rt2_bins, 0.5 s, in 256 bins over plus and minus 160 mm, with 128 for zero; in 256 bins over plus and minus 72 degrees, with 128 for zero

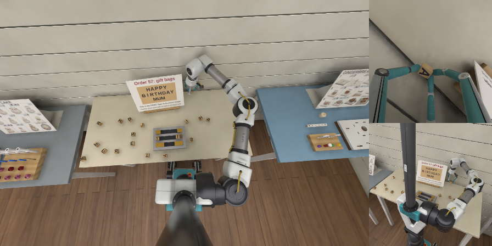R 719 -36 57, 15 5 -99, -40 92 -2, 22, tips 0 -34 200, 8 5 200, -7 5 200. Base. Camera 120 -4 918, 36 1 -93, 1 -100 0

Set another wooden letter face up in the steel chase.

0 69 112 133 115 132 205 245 128 128 128 128 128 128 128 128 128 128 128 128
